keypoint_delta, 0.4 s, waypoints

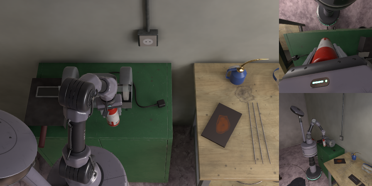R -193 1585 737, -1 100 1, -99 -1 -15, 62. Camera 1763, -3 88 47, 100 4 0

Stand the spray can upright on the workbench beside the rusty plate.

R597504473493499502515501491
